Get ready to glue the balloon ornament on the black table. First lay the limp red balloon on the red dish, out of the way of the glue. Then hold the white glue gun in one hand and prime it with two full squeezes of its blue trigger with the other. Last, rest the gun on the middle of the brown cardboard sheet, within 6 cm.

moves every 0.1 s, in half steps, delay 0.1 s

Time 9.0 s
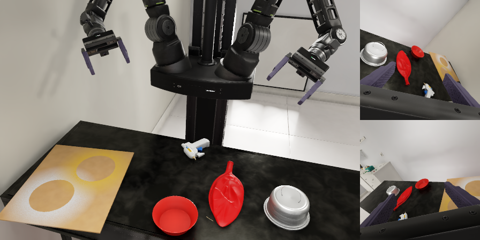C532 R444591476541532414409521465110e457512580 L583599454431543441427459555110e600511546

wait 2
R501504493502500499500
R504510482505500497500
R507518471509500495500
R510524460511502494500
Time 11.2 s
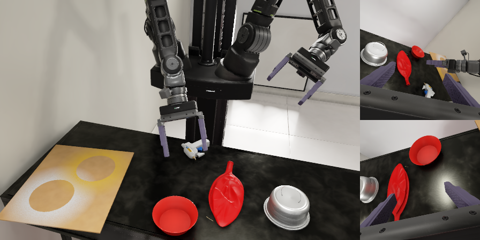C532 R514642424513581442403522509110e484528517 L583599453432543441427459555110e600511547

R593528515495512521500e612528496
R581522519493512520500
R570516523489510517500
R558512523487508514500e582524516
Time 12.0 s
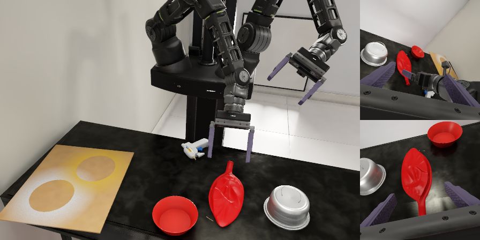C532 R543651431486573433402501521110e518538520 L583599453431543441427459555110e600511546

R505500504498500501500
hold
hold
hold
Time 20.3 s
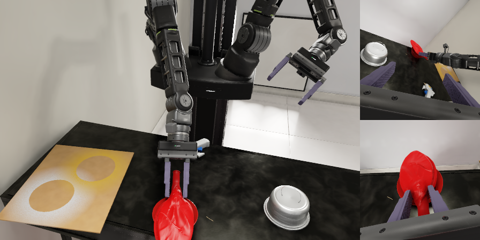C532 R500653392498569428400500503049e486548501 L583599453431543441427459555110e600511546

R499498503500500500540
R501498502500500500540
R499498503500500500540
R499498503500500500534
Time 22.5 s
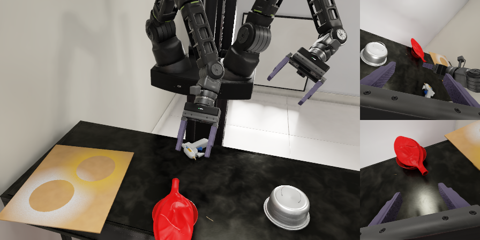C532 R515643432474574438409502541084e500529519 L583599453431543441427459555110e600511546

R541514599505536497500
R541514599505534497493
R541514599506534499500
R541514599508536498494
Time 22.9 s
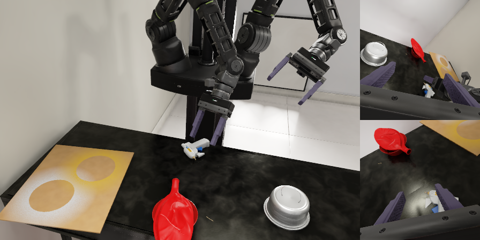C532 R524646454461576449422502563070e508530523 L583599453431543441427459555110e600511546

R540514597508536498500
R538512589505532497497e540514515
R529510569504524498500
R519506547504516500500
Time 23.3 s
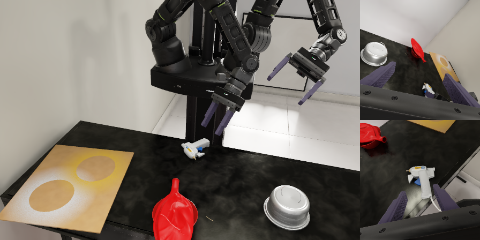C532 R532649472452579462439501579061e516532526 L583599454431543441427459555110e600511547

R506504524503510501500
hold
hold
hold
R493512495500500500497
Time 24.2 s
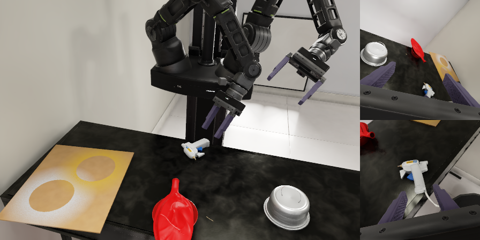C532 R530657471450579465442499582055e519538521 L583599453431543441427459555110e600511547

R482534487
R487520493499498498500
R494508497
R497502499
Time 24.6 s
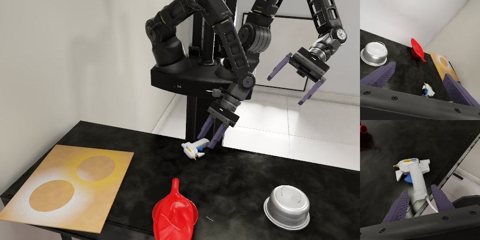C532 R526664468450579465442500581052e520541519 L583599453431543441427459555110e600511547

hold
hold
R499498503500500500460
R499498503500500500460
R498498501500500500460
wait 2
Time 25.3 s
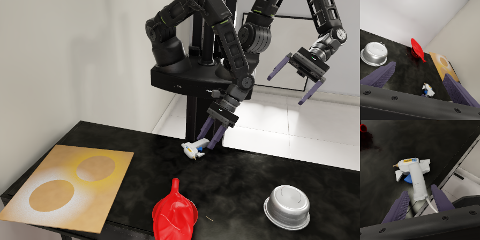C532 R526664468450579465442500581047e519541519 L583599453431543441427459555110e600511547

R499500503500500500460
R499500503500500500466
hold
R499498503
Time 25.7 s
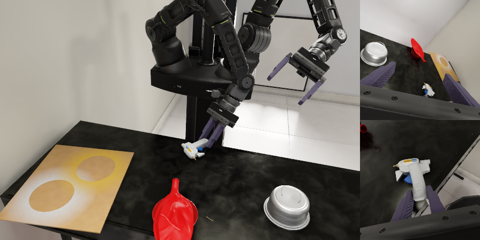C532 R526664468450579465442500581030e520541519 L583599453431543441427459555110e600511547

R499488503
R498476501
R498456501
R498444501
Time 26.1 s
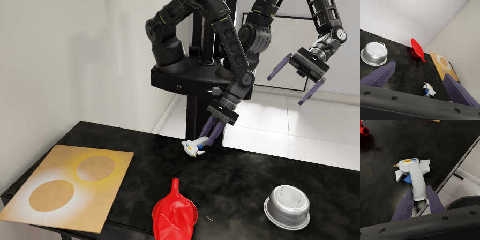C532 R526659468450579465442500581030e517537521 L583599453431543441427459555110e600511547

R498452501
R498468501
R500484500
R499494503
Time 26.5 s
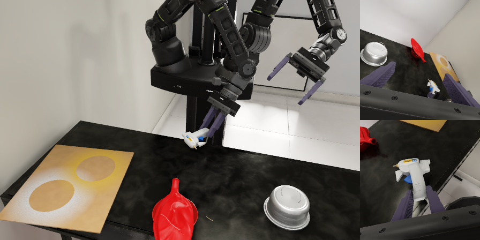C532 R526652468450579465442500581030e514533523 L583599453431543441427459555110e600511547

hold
hold
hold
hold
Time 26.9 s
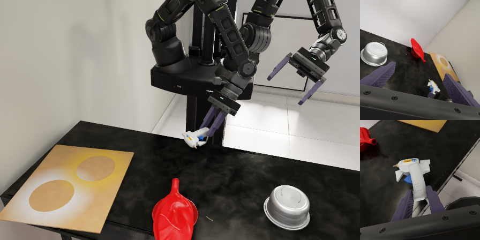C532 R526652469450579465442500581030e514533523 L583599453431543441427459555110e600511547

hold
hold
hold
hold
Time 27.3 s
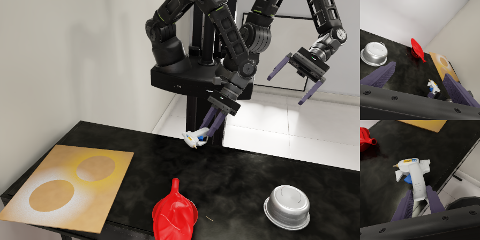C532 R526652469450579465442500581030e514533523 L583599453431543441427459555110e600511547

R498498501
hold
hold
hold
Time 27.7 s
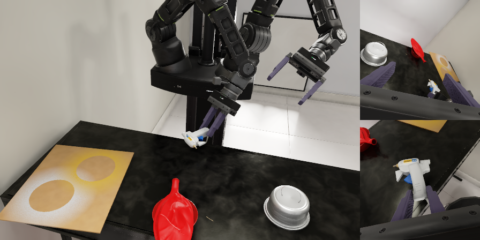C532 R526652468450579465442500581030e514533523 L583599453431543441427459555110e600511547

R492496498498496501500 L490502494498506496500
R483492494499492503500 L481506486499512494500
R468486488501486506500 L469512473499520489500
R455480481502480508500 L457516464495526487500
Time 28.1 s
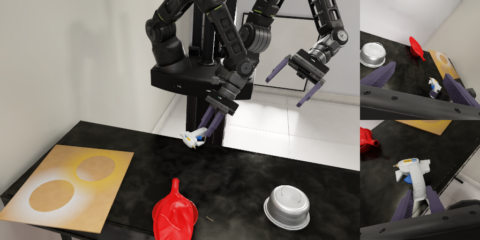C532 R522650467451578462437498577030e512531523 L580601450428545447431463562110e602512542

R445478478503476510500 L448520460493530483500
R440476478504474511500 L445520457493530483500
R438476479502474512500 L438518459491530484500
R436478478501474511500 L435516461491530484500
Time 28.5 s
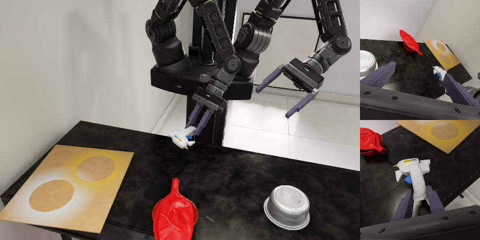C532 R510646461453576454423491563030e504526525 L568606440423552462444474578110e605515528

R432478480501472511500 L430516463489532483500
R429478482502472512500 L425516464487532484500
R427480483502474512500 L420514467488530486500
R425480484501474511500 L414512468488528486500
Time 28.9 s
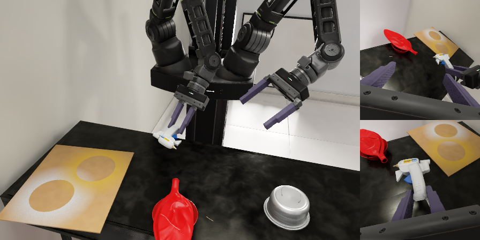C532 R494642457458573446413482545030e494521528 L551610431422559477463487592110e604518515

R423482488503474510500e454478521 L409512472486528487500
R419482490503474510500 L403512478484530488500
R417482491501474511500 L401512482483530489500
R417484495501474511500 L398510485484528491500
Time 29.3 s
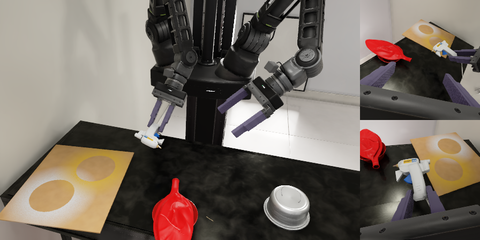C532 R477638454464571440407475526030e482516533 L530613425424564488485500599110e598523502

R417486498501474511500 L397508491484528491500
R418486500501474511500 L395508496482528492500
R417486502501474511500 L394508502483526494500
R418486504501474511500 L395508505483526494500
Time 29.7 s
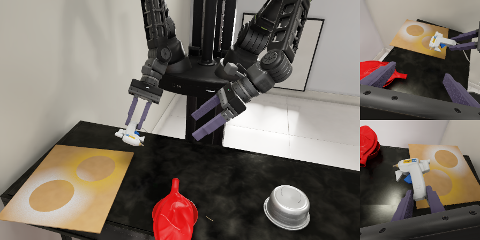C532 R458635453471570435406467506030e468515539 L507615424426568497507513599110e589527493

R420488508501472511500 L397508511483526494500
R422488511501472511500 L397508516482524496500
R424488515501474511500 L398508522483522498500
R429488516502474512500 L398506526485524497500
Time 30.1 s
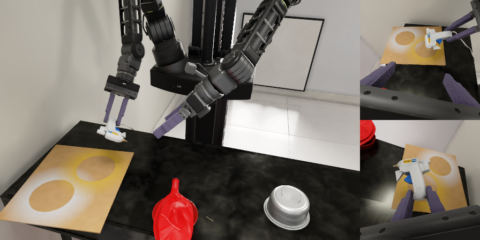C532 R440633455480569431409460486030e455515548 L484618427429570502527524593110e577531487

R434490518502472512500 L400506530483524498500
R438492516501472511500 L402508533483522498500
R443492517501474511500 L403506540484522500500
R451492518501476511500 L405506543484520500489
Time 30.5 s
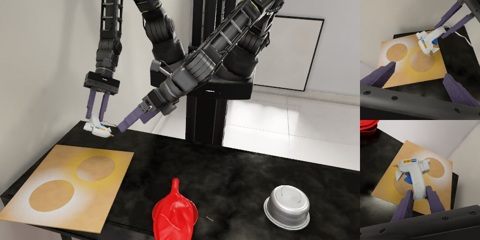C532 R426632459488570429418453467030e446516556 L461620434431572507544534583110e563536484

R464494513501482506500 L410508547484520500500
R478498510502490504500 L412508551485520502476
R491496505499494503500 L414508552487520501500
R501496502 L419506552487520501484
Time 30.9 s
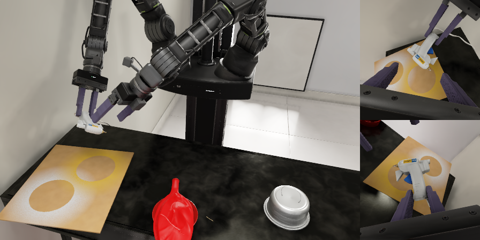C532 R420632461493570429423451460030e444517559 L441622445433573509556543571088e550540485

R503498501500500500500 L438504541489514501500
L463502527492508502500
L486500512496504502500
hold
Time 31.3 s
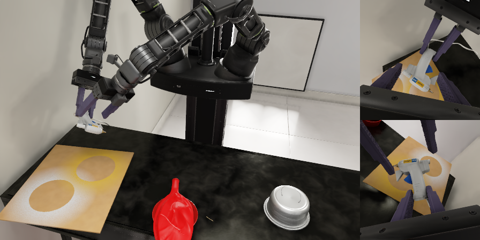C532 R420632461493570429423451459030e444517559 L431623451433574510562547563081e543542487

L501498502
hold
hold
hold
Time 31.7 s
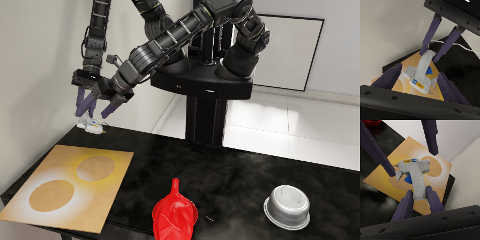C532 R420632461493570429423451459030e444517559 L430623451433573511561547563081e543543487

R505496502 L505496502
L505494502
hold
R503498501
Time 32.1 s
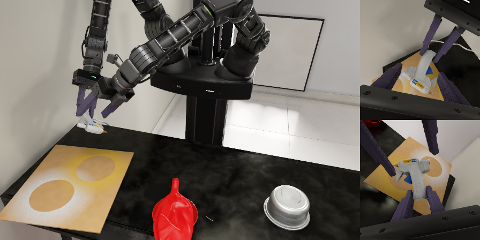C532 R421632461493570429423451459030e444517559 L431623451433573511561547563081e543542487

hold
hold
L493510504
L483522502
L477528504
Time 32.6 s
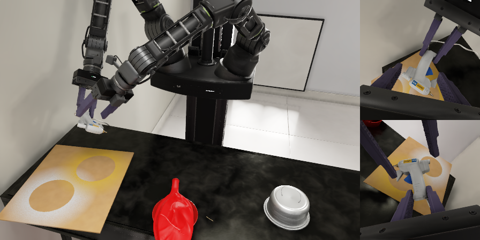C532 R421632461493570429423451459030e444517559 L429625451433573511562547563081e541544487

L475528505
L480524504
L487516505
L495506503
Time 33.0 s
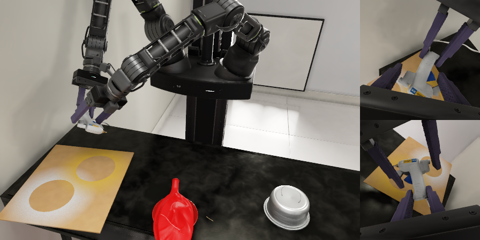C532 R421632461493570429423451459030e444517559 L424631452433573511562547563081e537549486

L501500502500502500500
hold
L503498501500500500467
hold
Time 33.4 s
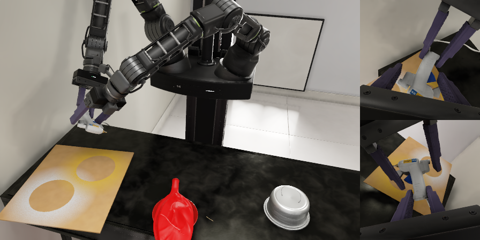C532 R421632461493570429423451459030e444517559 L424631452433574511562547563081e536550486

hold
hold
hold
hold
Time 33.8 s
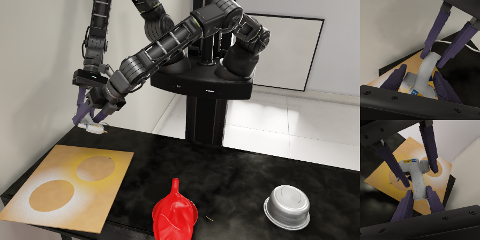C532 R421632461493570429423451459030e444517559 L423631452433574511562547563061e536550486

L502498504500500500521
hold
hold
hold
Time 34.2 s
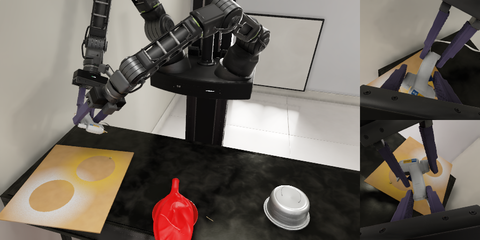C532 R421632461493570429423451459030e444517559 L424631452434574512563546563067e536550486

hold
hold
L503498501500500500466
hold
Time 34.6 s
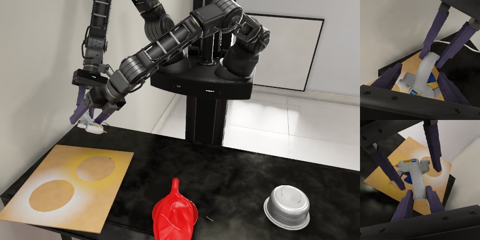C532 R421632461493570429423451459030e444517559 L423631452433574511562546563082e536550486

hold
hold
hold
hold
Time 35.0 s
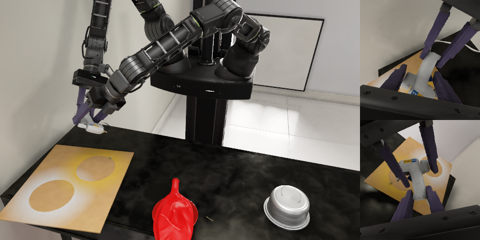C532 R421632461493570429423451459030e444517559 L423631452434574511562546563060e536550486

L504498503498500501521
hold
L501498502500498500500
hold
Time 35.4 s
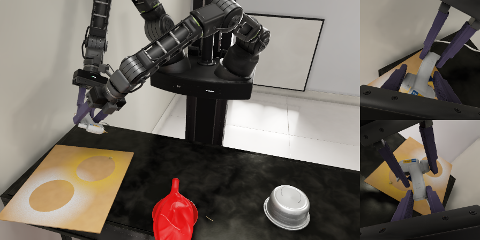C532 R421632461493570429423451459030e444517559 L424631452434574511563546563069e536550487

L502496499
hold
hold
hold
L513486499
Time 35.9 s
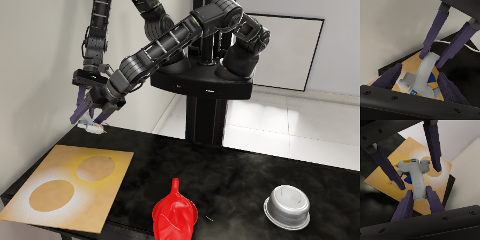C532 R421632461493570429423451459030e444517559 L423631452433574511562547563081e536549487

L526474497
L545456495
L563442495503496501505
R504500495499504498500 L579448495505486502500
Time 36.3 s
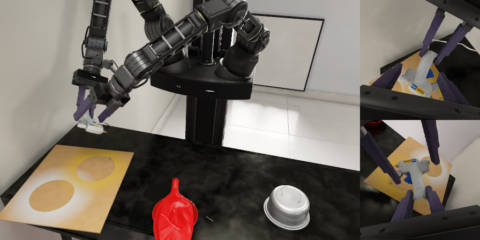C532 R421632461493570429423451459030e444517559 L431624451433574510561547563081e544541487

R505504488500512496500 L591464500508478502511
R505510479499520489500 L592478502511472503500
R505516472498526488500 L589488504513468502515
R503518469497532486500 L587494505512468500500
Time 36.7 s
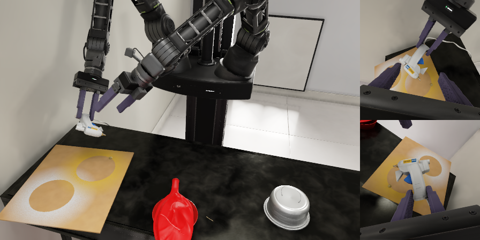C532 R421634457489570430416456469030e444518552 L450617451430572502547544577096e562528492

R505518468497534486500 L587494505512468500506
R505518468498532485500 L587494505513468502500
R505518468498532485500 L589496504513468502505
R506520469498532485500 L585496506511470503500
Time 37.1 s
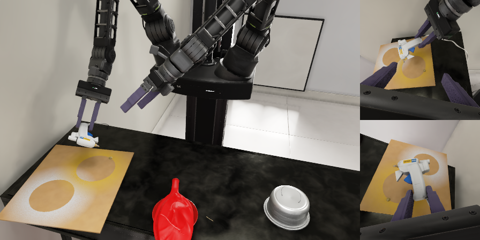C532 R422639449480571433406466491030e448520540 L469616451430571491525536590107e577521499

R506520469497534486500 L579496507510472501500
R505518468496534484500 L561496503509480500500
R505518468496532484500e541516446 L538496502505486502500
R506520469498532485500e548518446 L517500502503494501500
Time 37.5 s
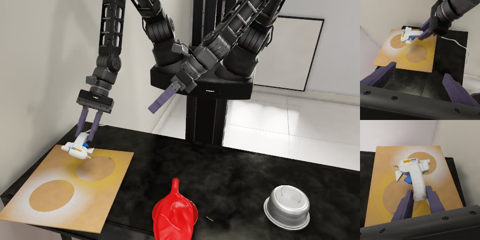C532 R423643442472573438404478516030e456524528 L484615452431570483507530595108e585517506

R508520468498532485500e547522449
R506520469498532485500e546524452
R506520469497532486500e547526453
R506522469497534486500e552532453
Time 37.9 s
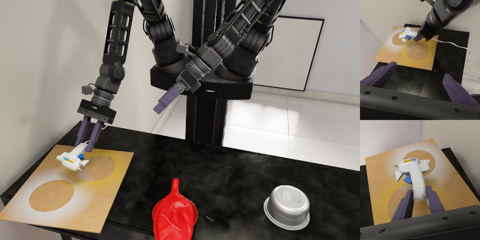C532 R424649435467577445409489540030e467529517 L485615452431570482506530595108e586517506

R507526471497532486500
R507538476498524488500 L501498502
R505548484498516492500
R502542495
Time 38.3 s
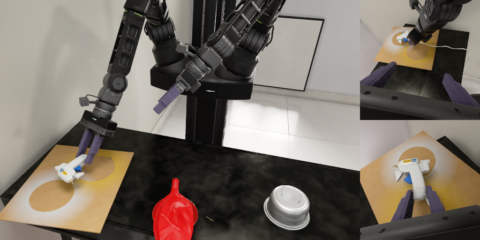C532 R425657429464579451419499558030e476538508 L485615452431570482506530595108e586517506

R500530500
R501516502
R501508502
hold
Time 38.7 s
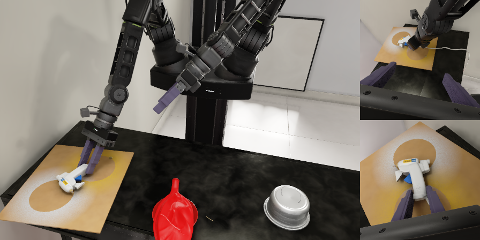C532 R425663428463579452420499560030e472541506 L485615452431570482506530595108e586517506

hold
hold
hold
hold
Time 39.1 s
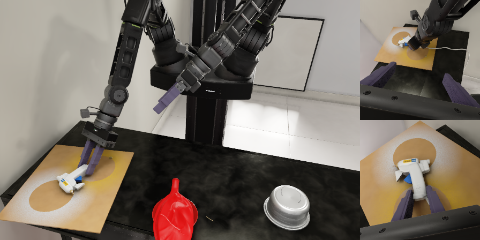C532 R425663428463579452420500560030e472541506 L485615452431570482506530595108e586517506

R499498503 L499498503
hold
hold
hold
R501498502500500500520
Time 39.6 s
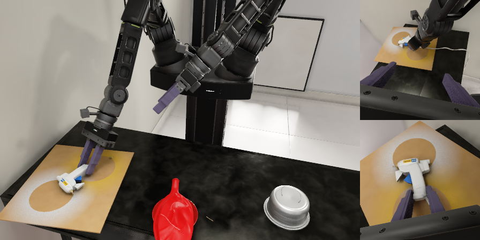C532 R425663428463579452420500560030e471540506 L485615452431570482506530595108e585517506

hold
hold
hold
hold
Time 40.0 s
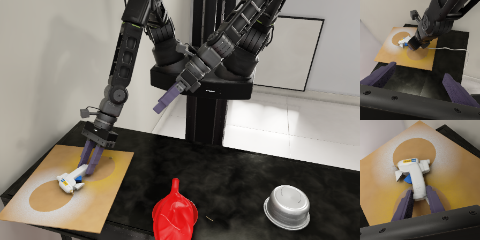C532 R425663428463580452420499560035e472541506 L485615452431570482506530595108e585517506

hold
hold
hold
R503492505500500500504
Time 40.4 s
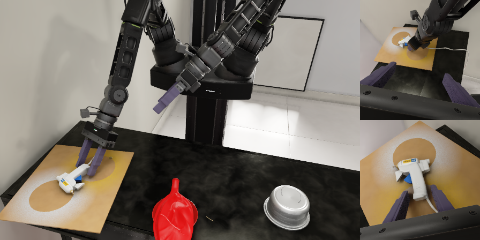C532 R425663428463579452420499560050e472541506 L485615452431570482506530595108e585517506

R506480511
R511464517500500500513
R517448523
R522434527500500500522
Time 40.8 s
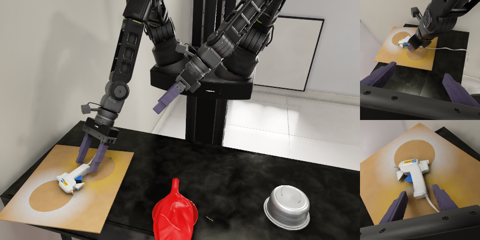C532 R427658431463579452420499560067e475534511 L485615452431570482506530595108e585517506

R521424530
R520420528500502500527
R518418524
R513428520500500500516
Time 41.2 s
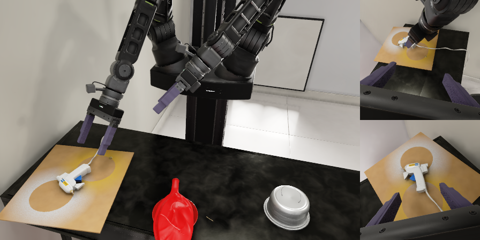C532 R432641436464579451420500560098e492526520 L485615452431571482506530595108e585517506

R510448515
R503472510
R500488504
hold
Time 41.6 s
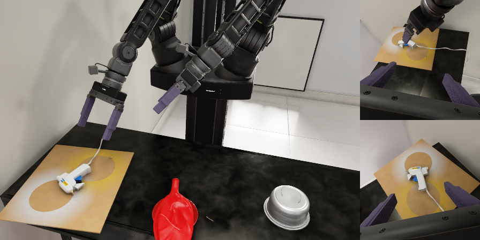C532 R433631439464579451420500560110e499525524 L485615452431570482506530595108e585517506

hold
hold
hold
hold
